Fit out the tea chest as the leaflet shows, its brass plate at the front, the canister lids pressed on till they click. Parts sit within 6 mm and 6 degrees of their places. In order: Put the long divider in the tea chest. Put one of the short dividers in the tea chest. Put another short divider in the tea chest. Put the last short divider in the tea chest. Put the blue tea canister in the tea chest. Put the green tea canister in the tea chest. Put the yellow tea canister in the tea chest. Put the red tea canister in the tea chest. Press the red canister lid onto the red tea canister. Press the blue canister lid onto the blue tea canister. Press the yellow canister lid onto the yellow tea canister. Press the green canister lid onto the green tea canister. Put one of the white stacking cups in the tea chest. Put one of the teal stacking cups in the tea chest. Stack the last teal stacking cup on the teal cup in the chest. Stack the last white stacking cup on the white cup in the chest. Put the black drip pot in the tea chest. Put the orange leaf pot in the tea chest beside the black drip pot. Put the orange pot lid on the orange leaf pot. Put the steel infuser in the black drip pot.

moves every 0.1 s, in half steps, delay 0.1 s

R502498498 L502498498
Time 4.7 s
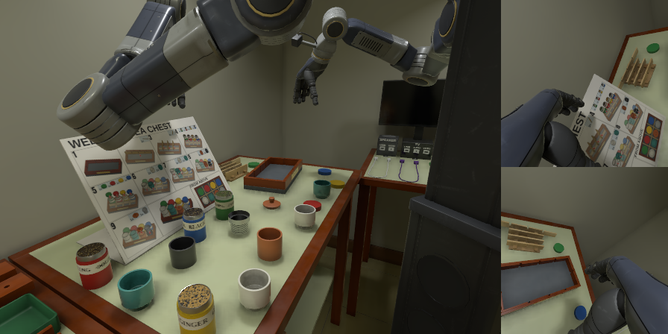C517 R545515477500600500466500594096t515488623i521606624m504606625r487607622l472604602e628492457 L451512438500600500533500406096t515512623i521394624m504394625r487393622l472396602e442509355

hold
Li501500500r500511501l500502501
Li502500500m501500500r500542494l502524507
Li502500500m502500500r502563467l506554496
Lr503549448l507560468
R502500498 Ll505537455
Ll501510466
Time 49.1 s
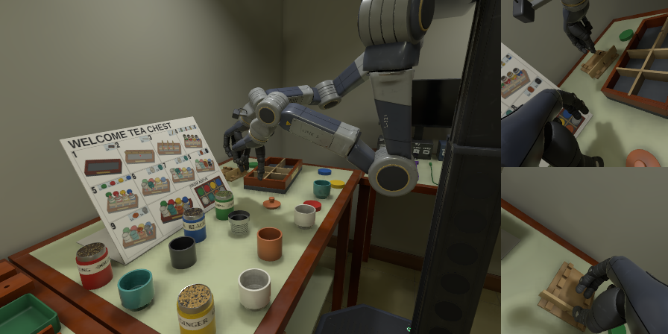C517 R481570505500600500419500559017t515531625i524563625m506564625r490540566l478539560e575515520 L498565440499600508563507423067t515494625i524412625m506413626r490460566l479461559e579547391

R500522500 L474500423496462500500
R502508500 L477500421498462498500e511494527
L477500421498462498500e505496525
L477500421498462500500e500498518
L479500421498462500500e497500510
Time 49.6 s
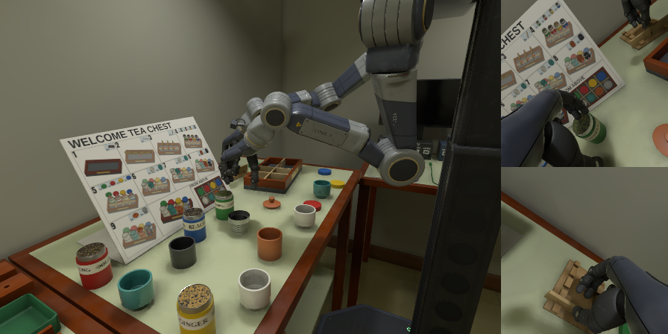C517 R480575505500600500419500559017t515531625i524563625m506564625r490540566l478539560e575516519 L490565418498600506586505450067t515494625i524412625m506413626r490460566l479461559e583545398

R502498500 L481500421498462498500e491500505
L483498420498462498500
L485498420498462500500
L485500420500462500500
L487500418500462498500
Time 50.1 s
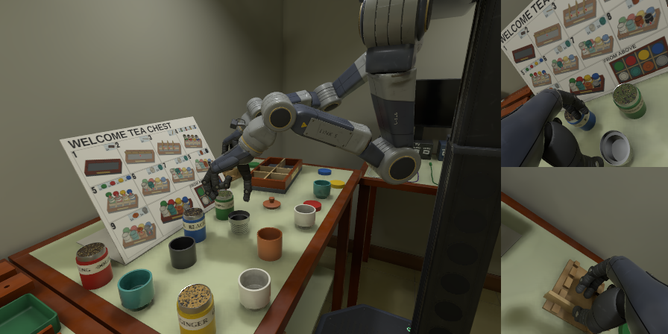C517 R480575505500600500419500559017t515531625i524563625m506564625r490540566l478539560e575516519 L484565396497600504599503484067t515494625i524412625m506413626r490460566l479461559e580545399

L489500418498462498500
L489500418498462498500
L491498419498462500500
L493498417498462500500
L493498417498462498500
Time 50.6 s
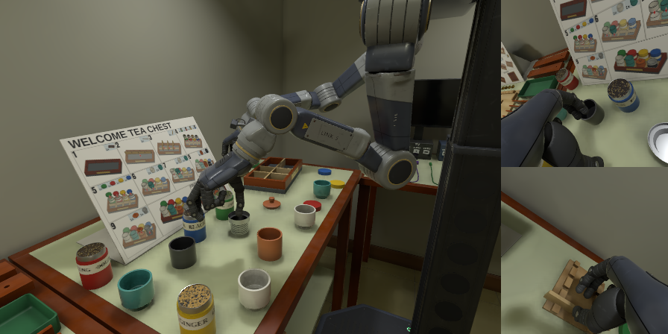C517 R480575505500600500419500559017t515531625i524563625m506564625r490540566l478539560e575516519 L481565374498600503598502520067t515494625i524412625m506413626r490460566l479461559e575547393

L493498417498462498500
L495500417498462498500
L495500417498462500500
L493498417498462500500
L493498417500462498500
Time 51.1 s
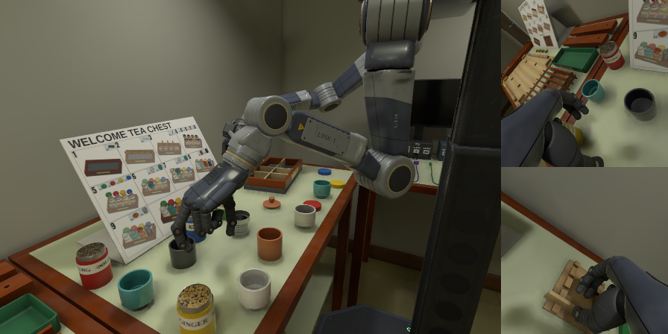C517 R480575505500600500419500559017t515531625i524563625m506564625r490540566l478539560e575516519 L478565351498600501584501554067t515494625i524412625m506413626r490460566l479461559e568548382

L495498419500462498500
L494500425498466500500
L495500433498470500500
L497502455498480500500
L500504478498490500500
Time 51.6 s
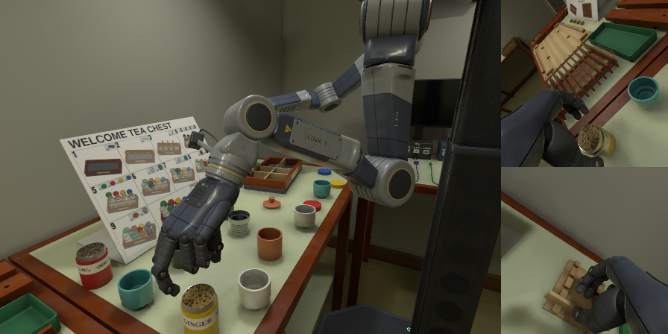C517 R480575505500600500419500559017t515531625i524563625m506564625r490540566l478539560e575516519 L476566330500600501563500578067t515494625i524412625m506413626r490460566l479461559e562547371

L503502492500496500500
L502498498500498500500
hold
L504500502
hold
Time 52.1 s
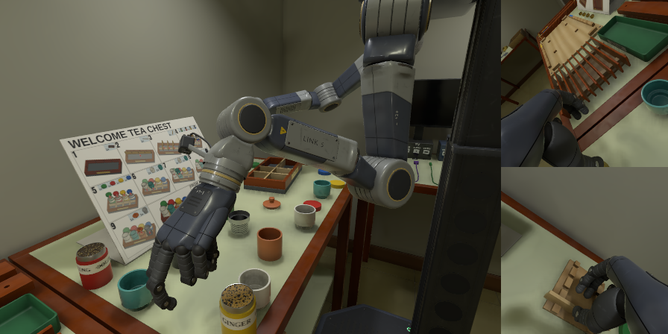C517 R480575505500600500419500559017t515531625i524563625m506564625r490540566l478539560e575516519 L476566329500600500561500579067t515494625i524412625m506413626r490460566l479461559e561547370

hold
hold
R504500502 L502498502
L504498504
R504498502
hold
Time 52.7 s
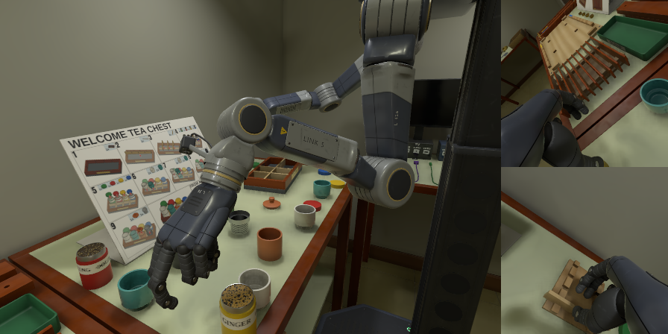C517 R480575505500600500419500559017t515531625i524563625m506564625r490540566l478539560e576516519 L476566330500600500561500579067t515494625i524412625m506413626r490460566l479461559e561547371

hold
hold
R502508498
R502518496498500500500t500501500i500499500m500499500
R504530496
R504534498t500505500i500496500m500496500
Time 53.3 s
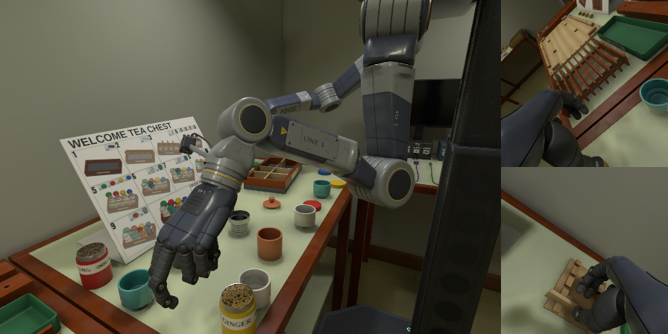C517 R480578505500600500419500559017t515531625i524563625m506563625r490540566l478539560e576517518 L476566330500600500561500579067t515494625i524412625m506413626r490460566l479461559e561547371

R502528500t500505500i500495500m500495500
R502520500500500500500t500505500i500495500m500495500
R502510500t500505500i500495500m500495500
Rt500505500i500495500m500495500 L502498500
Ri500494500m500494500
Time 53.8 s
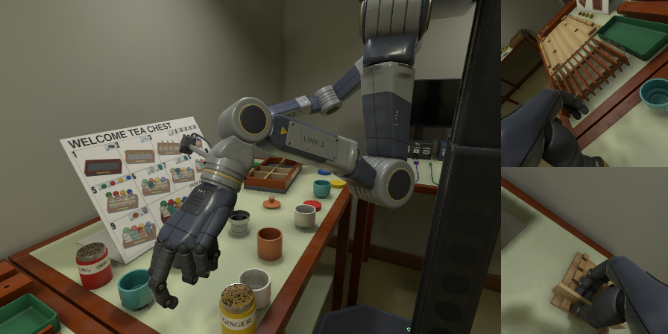C517 R480584504500600499419501559004t515537625i524556626m506557626r490540566l478539560e576519516 L476566330500600500561500579067t515494625i524412625m506413626r490460566l479461559e561547371

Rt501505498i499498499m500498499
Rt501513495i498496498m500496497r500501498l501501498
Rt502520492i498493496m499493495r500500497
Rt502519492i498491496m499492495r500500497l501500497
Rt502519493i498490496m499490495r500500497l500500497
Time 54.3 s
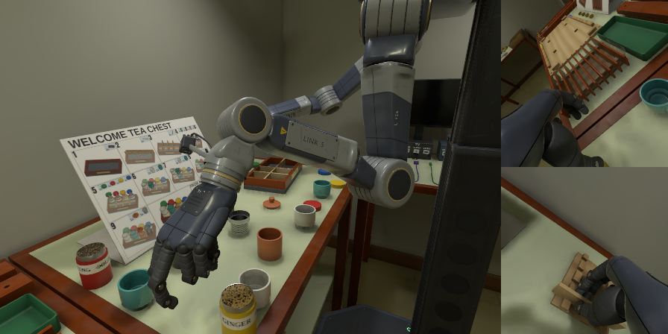C517 R480584504500600499419500559001t515539624i524555625m506555625r490540564l479540558e576519516 L476566330500600500561500579067t515494625i524412625m506413626r490460566l479461559e561547371

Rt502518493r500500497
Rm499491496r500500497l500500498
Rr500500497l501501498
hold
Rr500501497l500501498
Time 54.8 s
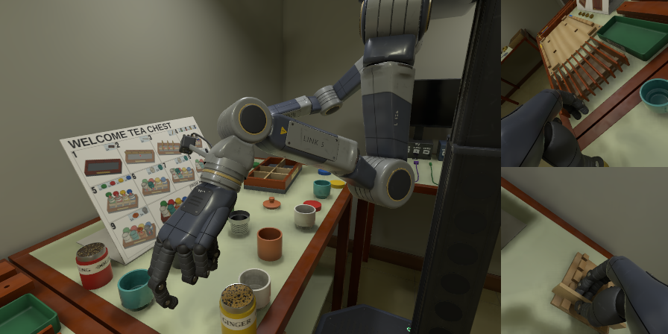C517 R480584504500600499419500559001t515539624i524555625m506555625r490540559l479541554e576519516 L476566330500600500561500579067t515494625i524412625m506413626r490460566l479461559e561547371

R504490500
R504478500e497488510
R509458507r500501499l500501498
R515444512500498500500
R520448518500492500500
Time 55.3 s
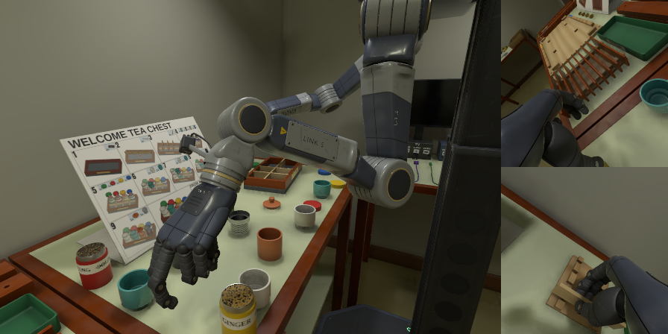C517 R482574506500600500418500558001t515539624i524555625m506555625r490542557l478542551e577516520 L476566329500600500561500579067t515494625i524412625m506413626r490460566l479461559e561547371

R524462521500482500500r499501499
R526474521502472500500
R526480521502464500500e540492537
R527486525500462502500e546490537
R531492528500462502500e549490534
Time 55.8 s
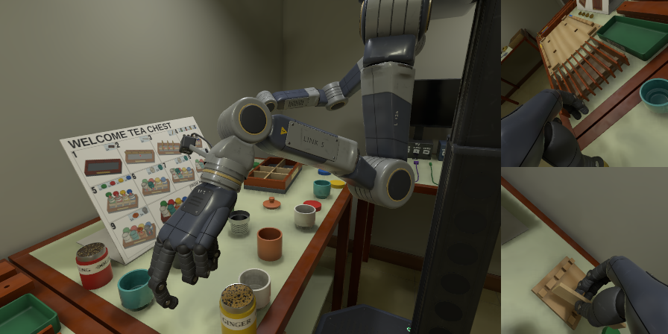C517 R488569511499600501406499535001t515539624i524555625m506555625r490542556l478542551e588515530 L476566330500600500561500579067t515494625i524412625m506413626r490460566l479461559e561547371

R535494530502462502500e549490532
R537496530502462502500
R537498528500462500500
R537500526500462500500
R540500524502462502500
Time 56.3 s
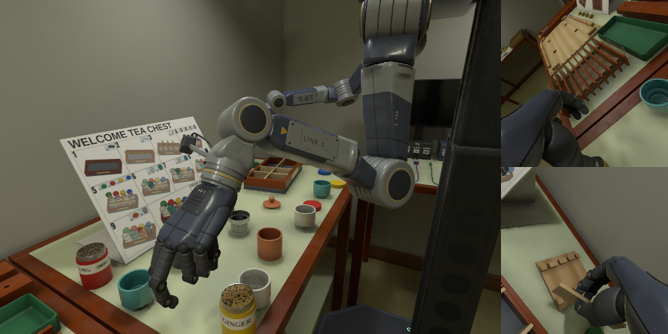C517 R497568519498600501400498499001t515539624i524555625m506555625r490542556l478542551e601512537 L476566330500600500561500579067t515494625i524412625m506413626r490460566l479461559e561547371

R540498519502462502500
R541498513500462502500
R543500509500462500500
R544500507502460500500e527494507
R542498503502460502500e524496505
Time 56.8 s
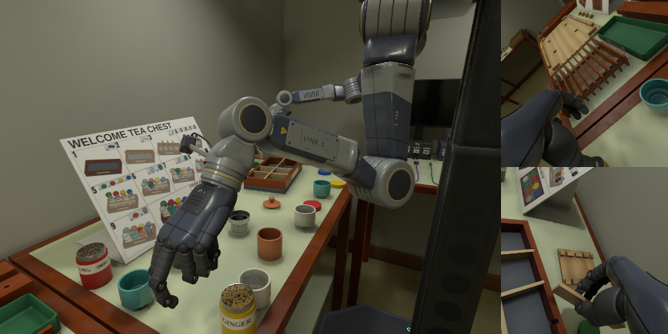C517 R509568523495600501408496461001t515539624i524555625m506555625r490542556l478542551e611510540 L476566330500600500561500579067t515494625i524412625m506413626r490460566l479461559e561547371

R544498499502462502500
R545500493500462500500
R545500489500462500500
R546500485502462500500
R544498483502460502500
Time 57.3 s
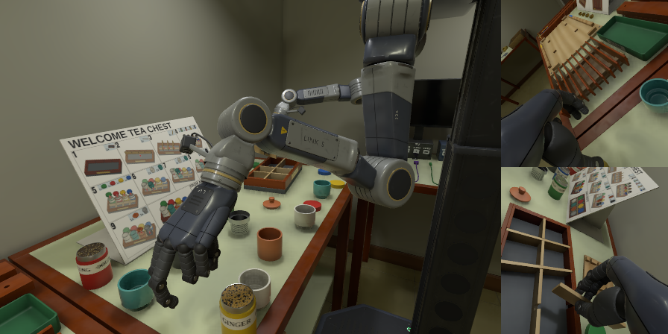C517 R520568521494600501425496434001t515539624i524555625m506555625r490542556l478542551e617512539 L476566330500600500561500579067t515494625i524412625m506413626r490460566l479461559e561547371

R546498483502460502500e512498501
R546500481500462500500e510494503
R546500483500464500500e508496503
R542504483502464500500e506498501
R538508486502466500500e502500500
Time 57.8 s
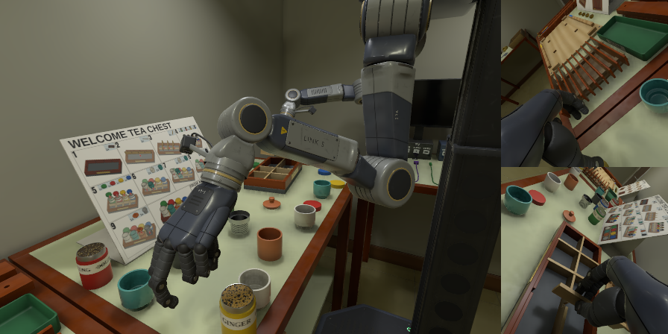C517 R532568516492600500454496411001t515539624i524555625m506555625r490542556l478542551e621511540 L476566330500600500561500579067t515494625i524412625m506413626r490460566l479461559e561547371

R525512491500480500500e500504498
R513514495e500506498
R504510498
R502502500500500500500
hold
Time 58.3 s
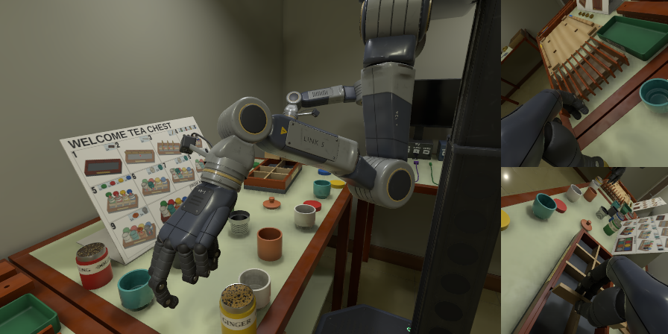C517 R535571515492600499462496408001t515539624i524555625m506555625r490542556l478542551e622512539 L476566330500600500561500579067t515494625i524412625m506413626r490460566l479461559e561547371

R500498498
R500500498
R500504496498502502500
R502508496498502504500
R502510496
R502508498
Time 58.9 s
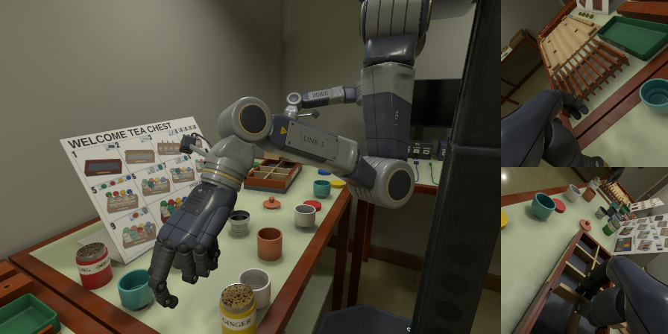C517 R535573514491600498461494408001t515539624i524555625m506555625r490542556l478542551e622514538 L476566330500600500561500579067t515494625i524412625m506413626r490460566l479461559e561547371

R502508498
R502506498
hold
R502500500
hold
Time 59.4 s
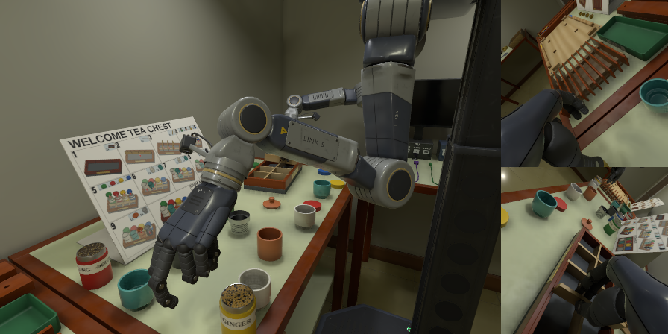C517 R535574514491600498461494408001t515539624i524555625m506555625r490542556l478542551e622514538 L476566330500600500561500579067t515494625i524412625m506413626r490460566l479461559e561547371

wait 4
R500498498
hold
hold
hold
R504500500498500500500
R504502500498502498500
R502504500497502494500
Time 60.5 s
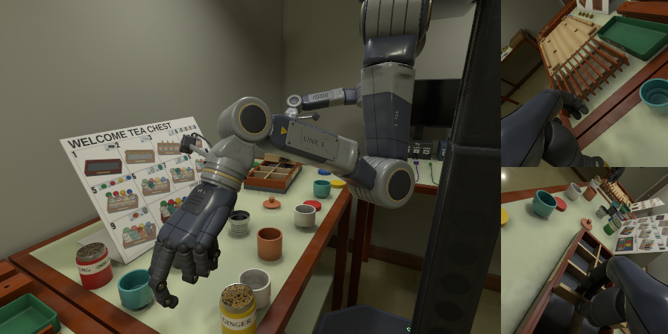C517 R535574514491600497461494408001t515539624i524555625m506555625r490542556l478542551e622515538 L476566330500600500561500579067t515494625i524412625m506413626r490460566l479461559e561547371

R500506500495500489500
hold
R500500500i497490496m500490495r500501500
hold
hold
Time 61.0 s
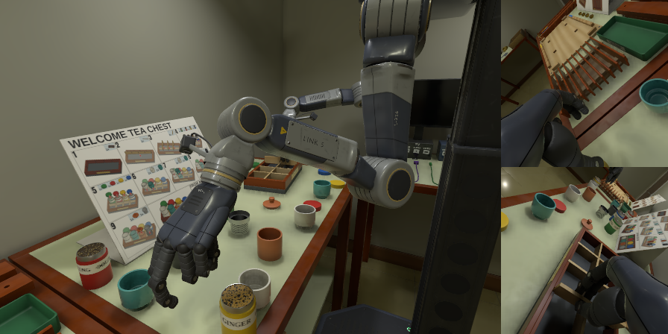C517 R535575514496600495460494408001t514539624i523555625m506555625r490543556l478542551e619514538 L476566330500600500561500579067t515494625i524412625m506413626r490460566l479461559e561547371

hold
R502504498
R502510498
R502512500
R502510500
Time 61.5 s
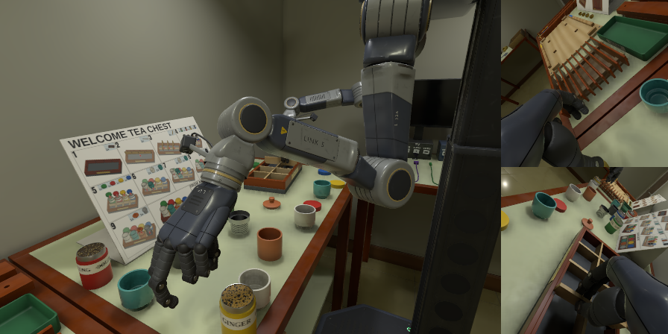C517 R535577514496600495460494408001t514539624i523555625m506555625r490543556l478542551e619515538 L476566330500600500561500579067t515494625i524412625m506413626r490460566l479461559e561547371

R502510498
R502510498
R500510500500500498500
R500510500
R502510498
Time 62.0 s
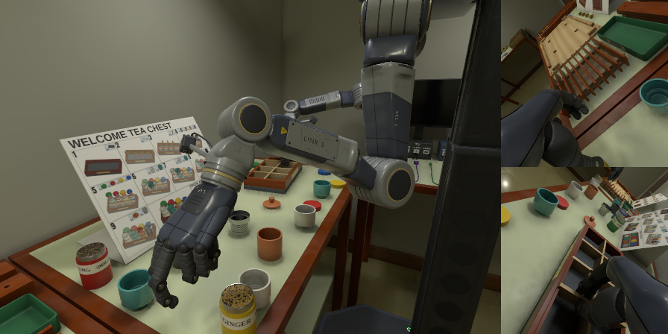C517 R535580514497600495460494408001t514539624i523555625m506555625r490543556l478542551e618516537 L476566330500600500561500579067t515494625i524412625m506413626r490460566l479461559e561547371

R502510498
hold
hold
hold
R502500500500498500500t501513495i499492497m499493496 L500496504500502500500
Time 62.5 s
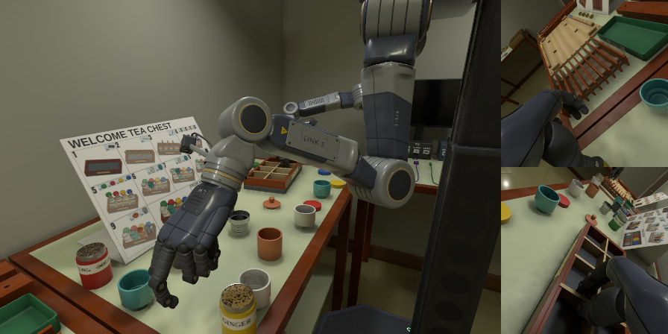C517 R535581514497600495461494408001t514539624i523555625m506555625r490543556l478542551e618517536 L476566330500600500561500579067t515494625i524412625m506413626r490460566l479461559e561547371

R502498500t500504499i500497499m500497499 L498492514500506500500
Rt500499500i500501500m500501500e498492504 L494492534500514500500
Rt500498500i499502500m500502500 L490496557500522500500
Rt500498500i500504500m500504500 L485498577500530500500
R502498498t500497500i500504500m500504500 L484500587500534500500
